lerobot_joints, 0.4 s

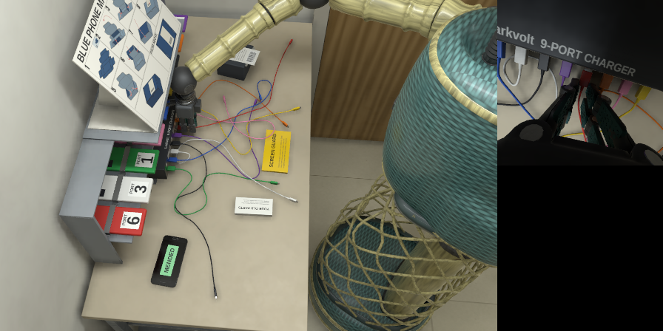R joints 84 2 70 68 -89 -68 37, 798 195 42, 2 1 -100, 51 -86 0, 15. Torso joints 819. Base. Camera 58 899 1396, 30 -43 -85, -82 -57 0
{"j1.pos": 83.6, "j2.pos": 2.1, "j3.pos": 70.0, "j4.pos": 68.4, "j5.pos": -89.4, "j6.pos": -67.7, "j7.pos": 37.0, "grip.pos": 13, "t1.pos": 819.0, "forward.pos": 0.0, "left.pos": 0.0, "turn_left.pos": 0.0}

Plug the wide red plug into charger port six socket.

{"j1.pos": 84.0, "j2.pos": 2.6, "j3.pos": 69.4, "j4.pos": 69.8, "j5.pos": -91.7, "j6.pos": -64.8, "j7.pos": 38.8, "grip.pos": 7, "t1.pos": 819.0, "forward.pos": 0.0, "left.pos": 0.0, "turn_left.pos": 0.0}
